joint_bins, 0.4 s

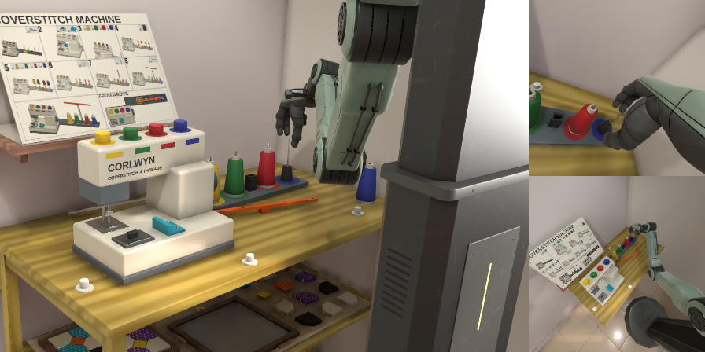R joints 37 36 84 16 -76 -18, 709 -374 178, 17 -4 -98, 94 -28 18, 59, tips 19 17 149, 31 96 150, 8 96 150, -13 48 79. Torso joints 594. Base. Camera -598 759 615, 74 -60 -31, -61 -79 6

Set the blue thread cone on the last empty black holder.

154 118 138 132 127 123 133 128 128 128 128 128 128 128 128 128 128 128 128 128 128 128 128
